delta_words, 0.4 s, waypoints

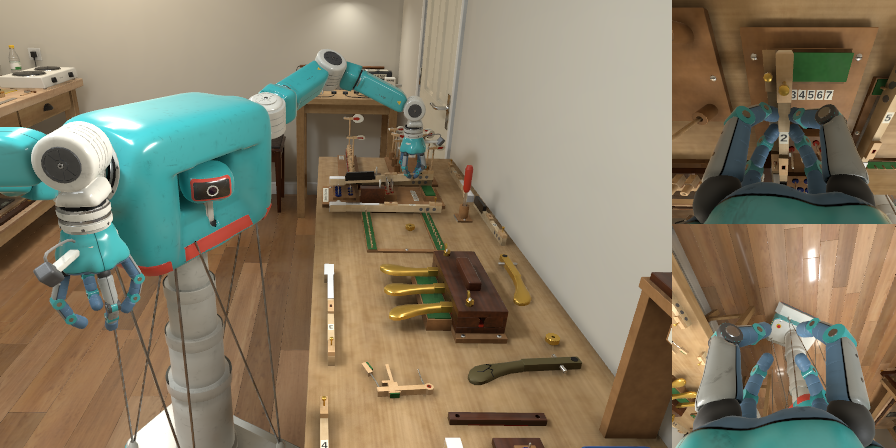R -298 391 574, -1 100 1, -65 -1 76, 42, tips 0 -27 123, 27 0 123, 0 28 123, -27 0 123. L 259 533 1596, 5 100 2, 72 -3 -69, 15, tips 0 14 121, 14 0 121, 0 -14 121, -14 0 121. Base. Camera 1460, 1 41 91, 100 -2 0

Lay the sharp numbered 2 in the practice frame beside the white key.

R right 0 open 1t500500499i501500500m500500500r499500500 L down 7 tipright 1 close 15t500484490i473500479m499526482r528500479 B500500500
